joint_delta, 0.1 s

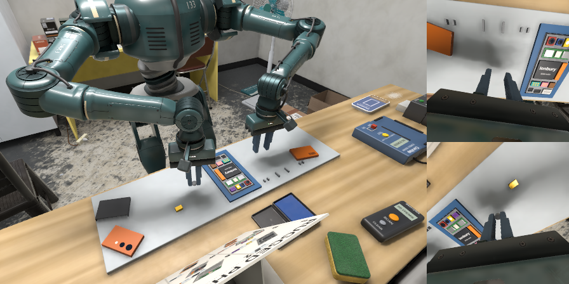R joints 80 32 -96 96 -100 80 -93, 460 -121 61, 0 0 -100, -38 -93 0, 12. L joints 82 35 -100 100 82 -77 58, 441 128 61, -2 0 -100, -14 -99 1, 29. Torso joints 403. Base. Camera 869 -296 533, -68 40 -61, 51 86 -1

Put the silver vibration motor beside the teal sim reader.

R496436494523487508513497 L498557505474504507391500
